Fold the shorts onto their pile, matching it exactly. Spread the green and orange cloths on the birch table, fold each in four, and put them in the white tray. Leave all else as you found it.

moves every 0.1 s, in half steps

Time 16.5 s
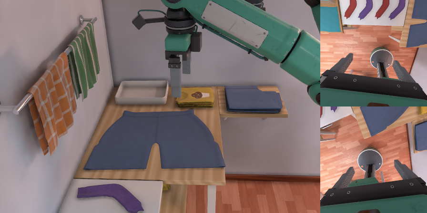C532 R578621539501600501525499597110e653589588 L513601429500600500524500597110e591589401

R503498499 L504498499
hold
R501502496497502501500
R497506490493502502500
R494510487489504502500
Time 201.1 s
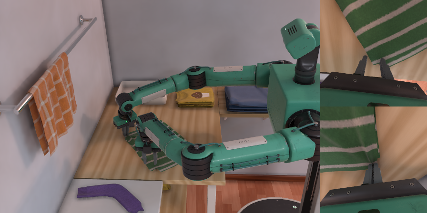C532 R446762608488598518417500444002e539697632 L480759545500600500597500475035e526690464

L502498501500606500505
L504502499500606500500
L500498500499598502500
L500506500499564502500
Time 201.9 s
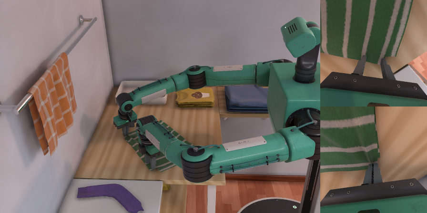C532 R446762608488598518417500444002e539696631 L480763545500600500552500415040e526693465

L503516499e501510504
L500510500e501508504
Le501504504
hold
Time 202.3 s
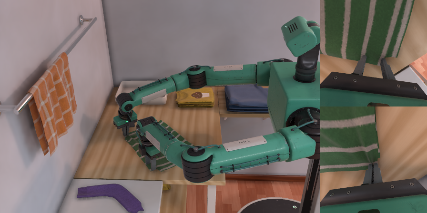C532 R446762608488598518417500444003e539696631 L480764545500600500552500415040e527693465

hold
L502506501500500500490
L502506501500500500490
hold
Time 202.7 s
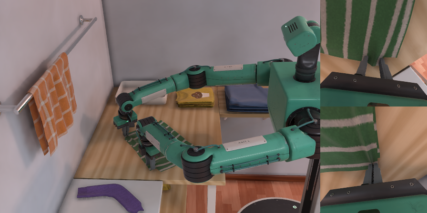C532 R446762608488598517417500444003e539696631 L480764545500600501552501415030e527693465

hold
L503506499498500499495
hold
hold
L503506497
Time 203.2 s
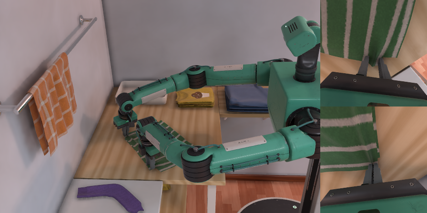C532 R446762608488598517417500444002e539696631 L480764545500600501552501415026e526693465

L503506497498500499492
hold
L503506497498500499493
hold
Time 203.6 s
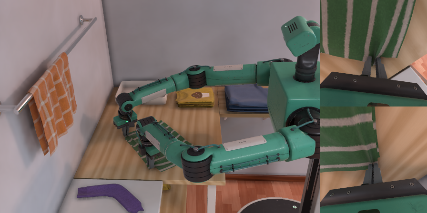C532 R446762608488598517417500444002e539696631 L480764546500600501552501415012e526693465

L503504497498500499495
hold
hold
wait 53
R505496504 L505496498
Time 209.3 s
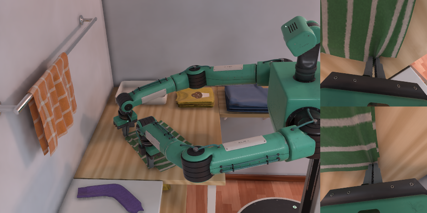C532 R446762608488598517417500444002e539696631 L480764546500600501552501415006e526693465

R508488503 L507488498
R507480505 L506480500500500500495
R511476506 L510472502
R522466515498500499500 L523464508
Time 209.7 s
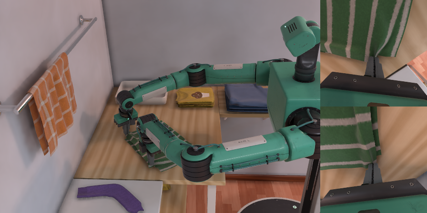C532 R448759608489598517417500444002e539694634 L481760546500600501552501415002e527691464

R534460523496500499500 L538456518
R540456530495500496500 L544450525
R541454528 L546450525
R540454525497500497500 L547450523498500499500e496472511
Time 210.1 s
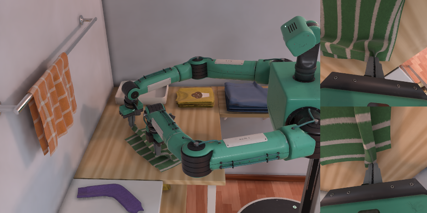C532 R455750613490599514418500443002e543691646 L490750552500600501552501415002e526687465

R542456526495500496500 L547452523
R541456528495500496500 L546450525
R541456528497498497500 L546452525
R539454527497498497500 L545450523
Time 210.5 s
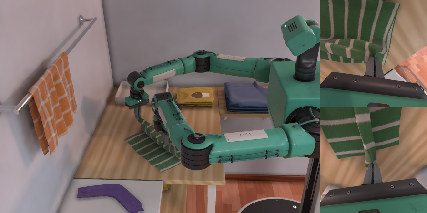C532 R464742618493599510418500442002e548687657 L499740557500600501552501415002e526681467

R540456525495500496500 L545452523
R537458522e520480533 L546454521498498499500e500490513
R534462519497500497500 L544458518e500474517
R532464518 L543462516500496500500e501470515
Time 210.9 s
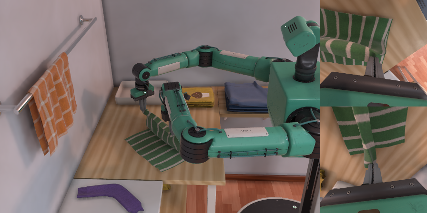C532 R471734622495600507418500442002e553683665 L507731562500600500553500415002e526677470

R530464517497500497500 L543462516e501474515
R530464517 L543462516501496498500e500480517
R531464515496500499500 L543460516
R532464518 L543460516498496499500
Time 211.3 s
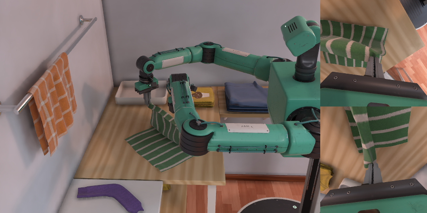C532 R477727625496600504419499442002e558681670 L515724566500600501555501417002e526671472

R532464518499500497500 L545462516
R531462515499498497500 L545462516498498499500
R531462515497498497500 L544462514499498497500
R530464517 L544462514499496497500
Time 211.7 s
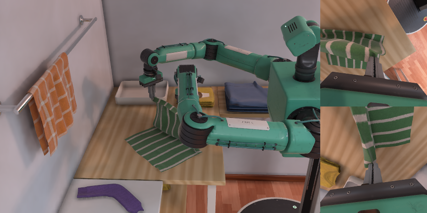C532 R483720628499600502419500441002e562679675 L524716571500600501557500418002e526667477

R530464517499500497500 L544460514
R530464517499500497500 L546462515498496499500
R530466517498500499500 L544466514
R524482515 L539484510
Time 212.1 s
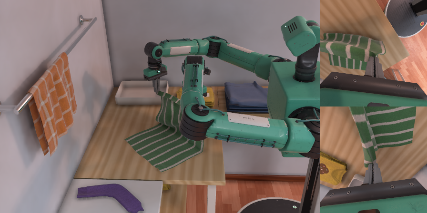C532 R489714631500600499420499441002e566677679 L532709575499600501559501419002e527663481

R520498509500502500500 L534504506
R516506508 L531514503e499504508
R514506507 L527516501e499504508
R511502506 L522508499e500502506
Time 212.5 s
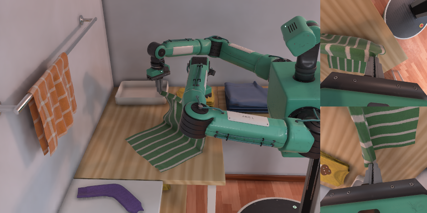C532 R493715632501600499419500441002e569678682 L537712577500600501559501419002e527662483

R504500506e500494500
hold
hold
hold
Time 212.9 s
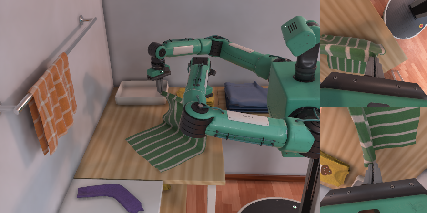C532 R493715632501600499419500441002e569677682 L537712577500600501559501419002e527662484

hold
hold
hold
hold
hold
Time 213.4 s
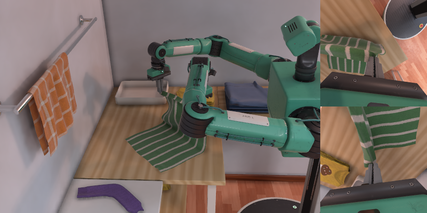C532 R493715632501600499419500441002e569677682 L537712577500600501559501419002e527662484

hold
hold
hold
hold
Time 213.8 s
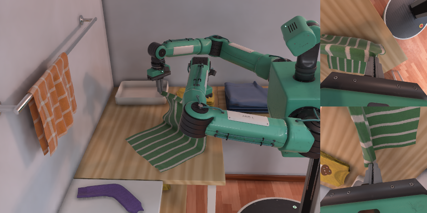C532 R493715632501600499419500441002e569677682 L537712577500600501559501419002e527662484

hold
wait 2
R488504491 L488508487
R478512479 L471516481498502499500
R472518471504504501500 L460520475
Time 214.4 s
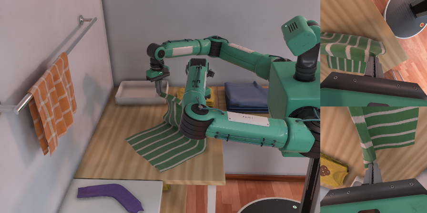C532 R491717630500600499419500441002e567677680 L534714576500600500558500419002e527664482

R473520469 L458520476500502500500
R474524471 L462526476
R472530473503500503500 L465536474
R469534474505500504500 L465540472500500500500
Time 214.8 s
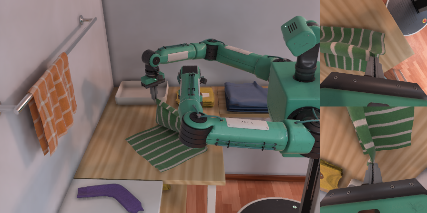C532 R485722624500600501418500443002e562679675 L526720571500600500557500418002e526669477

R469536474505500504500 L466540471
R469538474503500503500 L466540471e499522472
R469536474503500503500 L465540472e500520477
R471536475503500503500 L465540472
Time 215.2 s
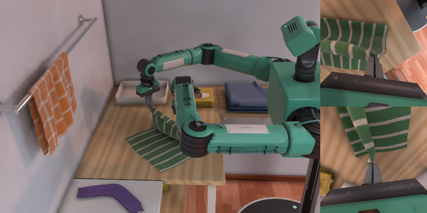C532 R477731619498600504418501443002e556683668 L518729565500600500557500418002e526673472

R469536474505500504500 L465540472
R469536474505500504500e475512463 L465538472
R471536475505500504500e475508463 L465538472
R474532478 L471536475
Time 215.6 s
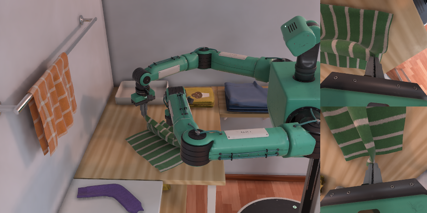C532 R471739614496600507418501443002e551685661 L510738559500600500557500418002e526679467

R476528478503500503500 L474532478
R477524481505500504500 L473528480
R477524481505500504500 L475528480
R477526481503500503500 L475530480
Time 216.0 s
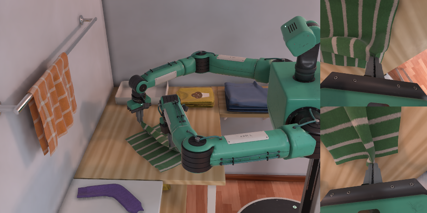C532 R465745610494599510418501442002e547687655 L504745555500600500557500418002e526683464

R479528482503500503500 L475530480
R479526482505500504500 L475528480
R479524482505500504500 L476528478
R478524479505500504500 L476530478e500510494
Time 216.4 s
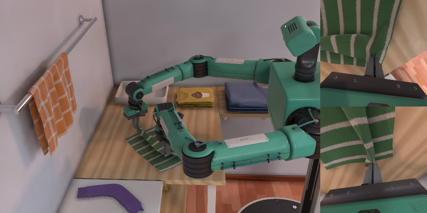C532 R460751606492599513418501442002e544690648 L499751551500600500557500418002e527687462

R479526482e485514460 L475528480e503514497
R482522485501500503500 L480522484e501514498
R485514488 L483516488
R491514490 L487514489
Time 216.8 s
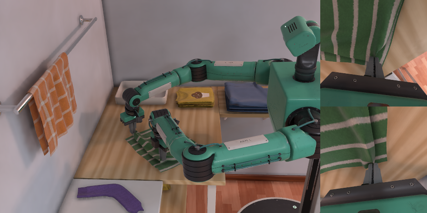C532 R456756603491599514418500443002e542692641 L494757547500600500557500418002e527688461

R489512490 L487512489
R489512490 L487514489
R489512490 L487514489
R492510493 L491510490
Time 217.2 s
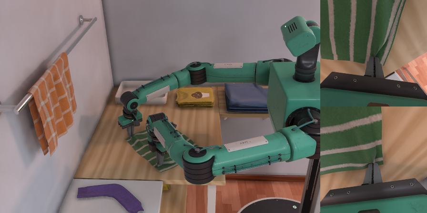C532 R453759601490599514418500442002e540694637 L491760545500600500557500418002e527690460

R495506496 L494508494
R498506495 L497508497
R498508495 L497508497
hold
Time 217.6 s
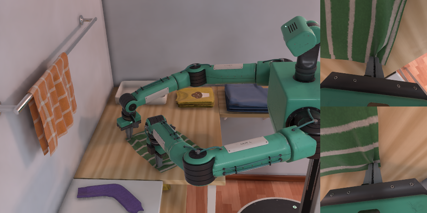C532 R451761600490599514418500442002e540695634 L490762544500600500557500418002e528691460

hold
L502498501
hold
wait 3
L501500498
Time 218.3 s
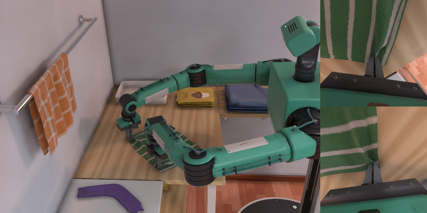C532 R451761600490599514418500442002e540695634 L489762544500600500557500418002e528692460

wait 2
L502498501
hold
R501500503
R497502508 L501502503
R497504508500500500511 L499504502500500500513
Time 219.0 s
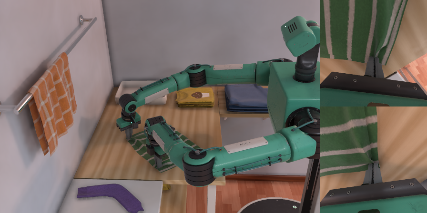C532 R451761600490599514418500442002e540696634 L489763544500600500557500418002e528692460

L499504502
R502502501
hold
R503498499500500500512 L503498499500500500514
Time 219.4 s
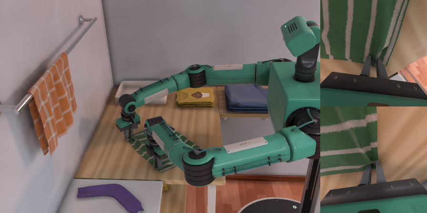C532 R450762601490599514418500442013e540696633 L489764544500600500557500418015e527692460

hold
hold
hold
R503498499499500502509 L502500501500500500510
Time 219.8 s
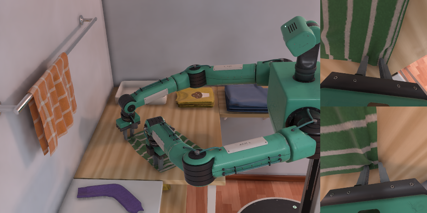C532 R450762601490599514418500442034e539696633 L489764544500600500557500418038e527692460

R502496501 L502498501
hold
hold
R504490499 L503490499
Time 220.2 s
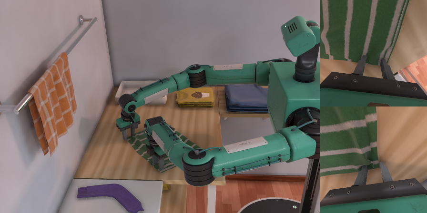C532 R450762601490599514418500442034e540696634 L489763544501600500557500418039e527692460

R504476499 L503476499
R502464501500500500503 L503464499499500502503
R502462501 L502462501
R516466504500506500500 L497464508500500500500
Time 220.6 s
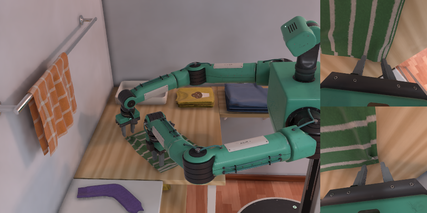C532 R451755601490599514418500443037e540693635 L489757544500600500557500418042e527689460

R538468514496518499500 L491466520
R556470522492526497500e517484557 L487470531e491486535
R563472525492528497500e525488565 L485470535e489486541
R562474523492528497504e524494558 L485470535e491490542
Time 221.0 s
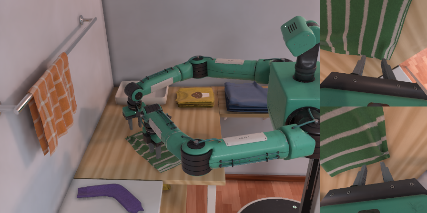C532 R462749605493599511409498459037e544690647 L485751550500600500557500418042e526686465

R561474520493528495500 L486470533e494490540
R561472520491528495506 L484472532500500500503
R563472521491530497500 L484472532
R563474521492530497500 L486472533
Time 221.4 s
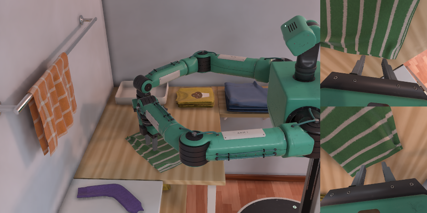C532 R474744610497600506402498479043e550689660 L482745558501600500557499418045e525684474

R561472520492528497500 L484470532
R561470520492528497503 L484470532
R561472520493528495500 L484470532
R556478510493530495500 L488476528
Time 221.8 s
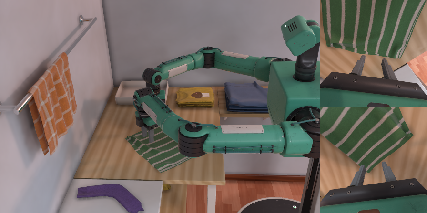C532 R487739614499600501400499500046e558688671 L478739565501600500557499418045e525681483

R548488492496534499500 L493488514
R540496478500536500500e507496509 L496496505
R537496475501536498500 L497496503e502496513
R537494475501536498500 L498496506
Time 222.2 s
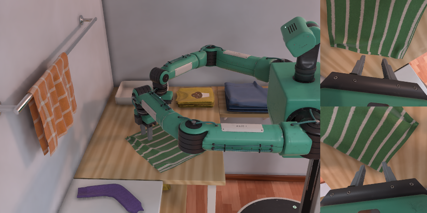C532 R495738611500600500403500526046e561687675 L477738567500600500557500418045e525681486

R538494478500536500500 L498494506
R538498478500536500500 L500498506
R539498476500536500500 L498496506
R539498476500536500500 L496496505
